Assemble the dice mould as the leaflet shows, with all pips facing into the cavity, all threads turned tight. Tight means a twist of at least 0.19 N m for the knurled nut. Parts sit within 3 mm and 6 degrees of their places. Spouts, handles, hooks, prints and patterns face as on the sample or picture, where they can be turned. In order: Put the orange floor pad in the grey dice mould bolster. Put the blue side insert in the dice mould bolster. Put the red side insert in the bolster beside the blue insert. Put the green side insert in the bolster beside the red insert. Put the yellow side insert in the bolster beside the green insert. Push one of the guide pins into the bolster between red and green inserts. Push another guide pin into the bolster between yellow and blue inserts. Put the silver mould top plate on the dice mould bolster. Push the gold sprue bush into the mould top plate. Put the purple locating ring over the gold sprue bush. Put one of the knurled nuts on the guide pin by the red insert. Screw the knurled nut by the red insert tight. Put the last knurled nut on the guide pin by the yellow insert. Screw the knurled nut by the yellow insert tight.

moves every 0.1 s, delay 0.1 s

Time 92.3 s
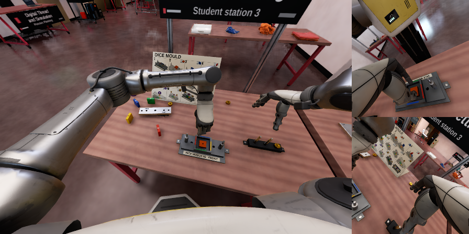C550 R594589328500600500489500599104t509490633i525612635m507613635r489613631e645501241 L526613330499600501485499599011t515469634i517430635m507453579r489456571e442557328

L458498530500473500500e448498495
L458500529500472500500e451499493
L459499529500471500500e452499490
L458499530500470499500e453498488
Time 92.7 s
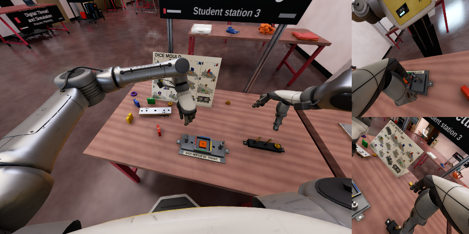C550 R594590328500600500489500599104t509490633i525612635m507613635r489613631e645501241 L512613341499600500453499588014t515470634i517428635m507453580r489456571e426556326

L458499530501470499500
L458500530501470500500
L459499530500470500500
L459499530500470500500
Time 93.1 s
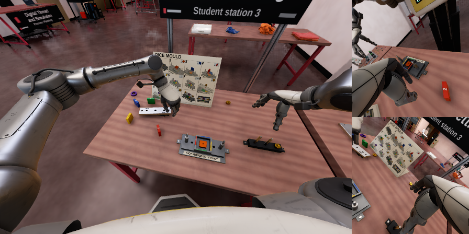C550 R595589328500600500489500599104t509490633i525612635m507613635r489613631e645501241 L492612356499600500416499555014t515470634i517428635m507453580r489456571e403555319

L459499530501470500500
L458499529501470500500e470493483
L458499529501470500500e473493483
L458499530501471500500e477495484
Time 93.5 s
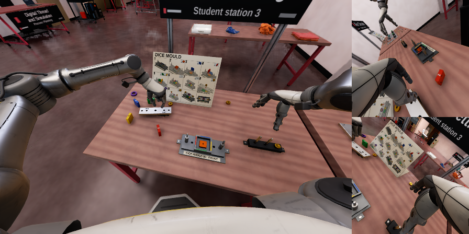C550 R595589328500600500489500599104t509490633i525612635m507613635r489613631e645501241 L475612368499600500401500514014t515470634i517428635m507453580r489456571e390553311

L459499529501472499500e480495485
Re502504503 L459500529501472500500
L459500530501473500500
L459501530501474500500
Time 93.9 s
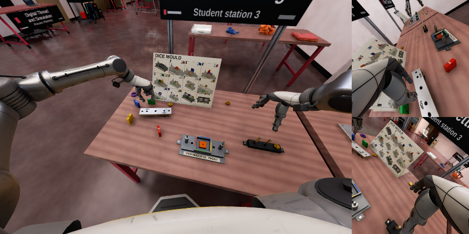C550 R595591328500600500489500599104t509490633i525612635m507613635r489613631e646501241 L461613380500600500402500478014t515470634i517428635m507453580r489456571e384552307

L459503529501475500500e493496494
L462509526500478500500
L467513524501481500500
L477518517501485501500
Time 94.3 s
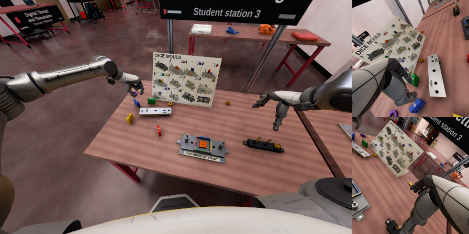C550 R595590328500600500489500599104t509490633i525612635m507613635r489613631e646501241 L442616393501600499418500442014t515470634i517428635m507453580r489456571e381552304

L486519510501488501500
L493517504501492501500
L497512501
L500506500501499500500
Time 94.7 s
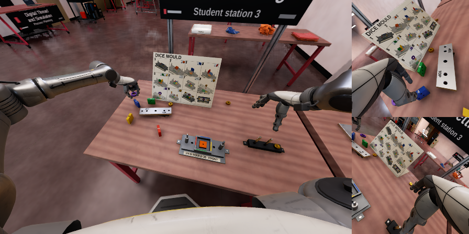C550 R595590328500600500489500599104t509490633i525612635m507613635r489613631e646501241 L436623398500600500428500430014t515470634i517428635m507453580r489456571e381555303

L500504499500499500500
hold
hold
hold
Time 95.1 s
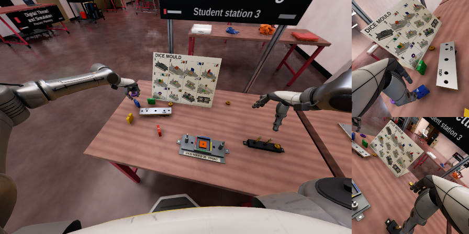C550 R595590328500600500489500599104t509490633i525612635m507613635r489613631e646501241 L436625398500600500429500430014t515470634i517428635m507453580r489456571e381556303

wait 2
L500503498
L501507498
L501512498
L500514499
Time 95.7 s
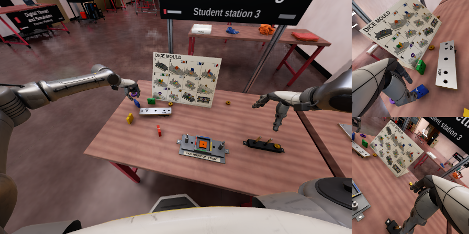C550 R595590328500600500489500599104t509490633i525612635m507613635r489613631e646501241 L437626398500600500429500430014t515470634i517428635m507453580r489456571e381557303

L500515499
L500512499
L500509498
L500506498
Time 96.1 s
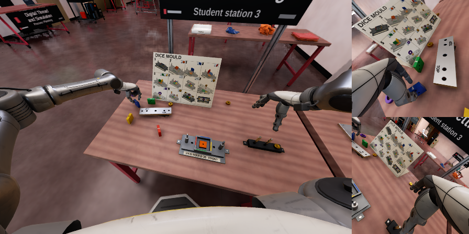C550 R595590328500600500489500599104t509490633i525612635m507613635r489613631e646501241 L437632398500600500429500430014t515470634i517428635m507453580r489456571e382560304

L499503499e503501503
Le503499504
hold
L500499498t500499500
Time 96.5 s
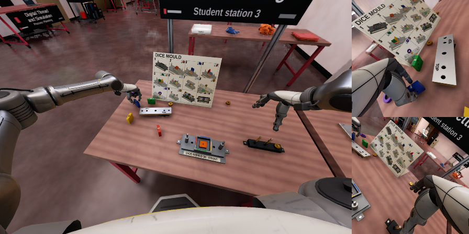C550 R595590328500600500489500599104t509490633i525612635m507613635r489613631e646501241 L437633398500600500429500430014t515470634i517428635m507453580r489456571e382560304

Lt501496500i500503500
hold
Li500503500
Lt501497500i500503500
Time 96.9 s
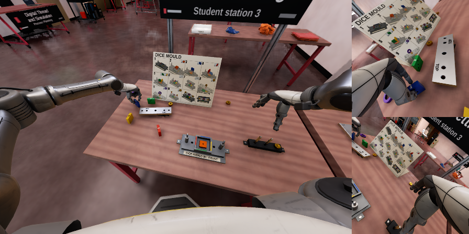C550 R595590328500600500489500599104t509490633i525612635m507613635r489613631e646501241 L437633398500600500429500430009t516467634i517431635m507453580r489456571e382560304

Li500503500
Li500504500
Lt500497500i500504500
Li500504500
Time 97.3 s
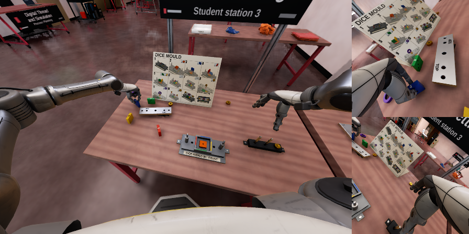C550 R595590328500600500489500599104t509490633i525612635m507613635r489613631e646501241 L437633398500600500429500430005t516465634i517434635m507453580r489456571e382560304

Lt500497500i500504500
Lt500499499i500502499
Lt500494498i501506498m500500497r500500497
Lt500494498
Lt500493498m500500496r500500497
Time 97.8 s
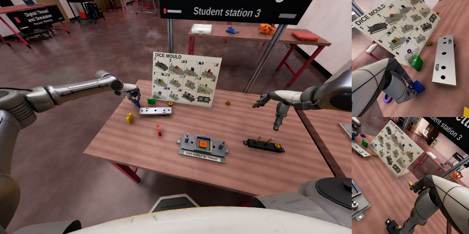C550 R595590328500600500489500599104t509490633i525612635m507613635r489613631e646501241 L437633398500600500429500430003t516464634i517437635m507453579r489456571e382560304

Lt500494499m500500497r500500497
Lt500494499m500500497r500500497
Lm500500497r500500497
Lt500494498m500500497r500499497
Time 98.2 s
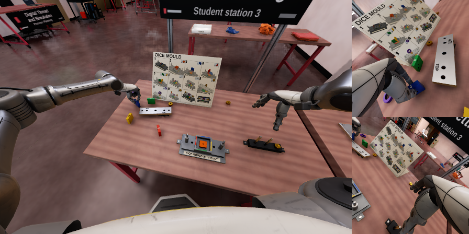C550 R595590328500600500489500599104t509490633i525612635m507613635r489613631e646501241 L437633398500600500429500430002t516463634i517437635m507453575r489456566e382560304

L499494499
L501487498t500494498m500500497r500499498
L506476495500499500500
L513469490500497500500
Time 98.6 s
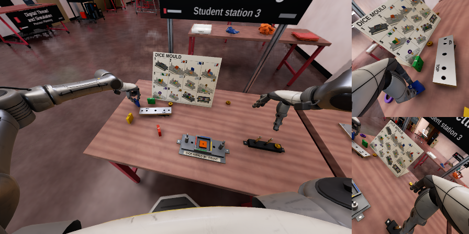C550 R595590328500600500489500599104t509490633i525612635m507613635r489613631e646501240 L437630397500600500429500429002t516463634i517437635m507452571r489455563e381557303

L524470482500495500500
L536477473500494500500
L543485469500494500500
L546492467500494499500
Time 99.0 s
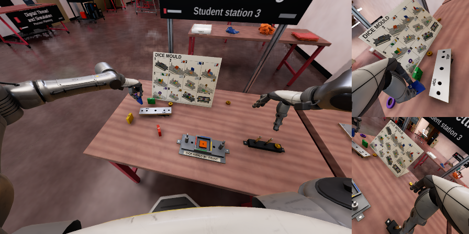C550 R595590328500600500489500599104t509490633i525612635m507613635r489613631e646501241 L449619390499600500434500424002t516463634i517437635m507452570r489455563e379553302

L546497467500493499500
L547499467500492499500e510511508
L547498467500492500500e516514512
L547498466499493500500e518516513
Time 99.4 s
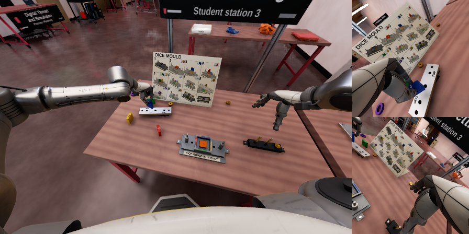C550 R595590328500600500489500599104t509490633i525612635m507613635r489613631e646501241 L469618377500600501443501418002t516463634i517437635m507452570r489455563e383557305

L547498466499492499500e524517516
L546499467500492499500e527517517
L546498467500492500500e532515519
L546498467500492500500e537515520
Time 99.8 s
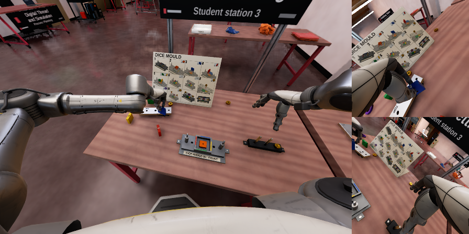C550 R595590328500600500489500599104t509490633i525612635m507613635r489613631e645501241 L486618365500600501451501413002t516463634i517437635m507452570r489455563e390563310

L546498467500492500500e540513520
L546499467500493500500
L547498466500493500500
L546498466499493500500
